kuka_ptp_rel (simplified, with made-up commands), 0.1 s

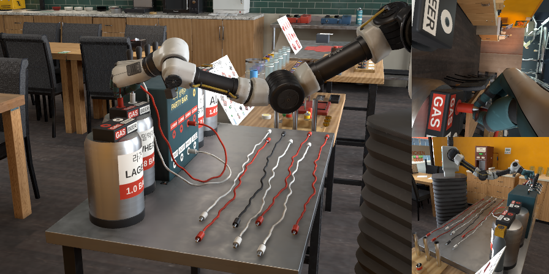R joints 51 24 57 -21 -55 -19, 642 -588 303, 2 -77 -63, 99 -6 11, 0, tips 11 37 124, 16 54 126, 6 45 63, -10 43 56, -22 42 51. Torso joints 360. Base. Camera 1081 825 630, -43 -85 -30, -89 45 0

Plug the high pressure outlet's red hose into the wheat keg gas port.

PTP_REL {A1 -0.02, A2 -0.04, A3 0.07, A4 -0.05, A5 -0.05, A6 0.01}
GRIP(0.2)
SET_thumb({thumb_x -0.5, thumb_y -9.5, thumb_z 2.1})
SET_index({index_x -1.5, index_y 11.1, index_z 1.9})
SET_middle({middle_x 0.0, middle_y -0.1, middle_z 2.7})
SET_ring({ring_x 0.0, ring_y -0.1, ring_z 2.2})
SET_little({little_x 0.1, little_y -1.1, little_z 2.6})
